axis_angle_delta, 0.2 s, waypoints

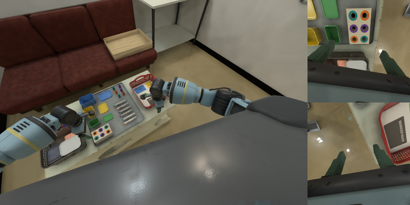R 508 -146 194, -1 -1 -100, 100 2 -1, 68. L 500 305 184, 0 1 -100, -100 -1 0, 110. Base. Head -18 59. Camera 196 -21 817, 48 -16 -86, -31 -95 0

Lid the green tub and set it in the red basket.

right position: 0.0 0.0 0.0; rotation: -0.70 0.71 -0.14 0.1
left position: 0.0 0.0 0.0; rotation: -0.71 0.70 0.09 0.1
base: 1.2 2.3 1.4
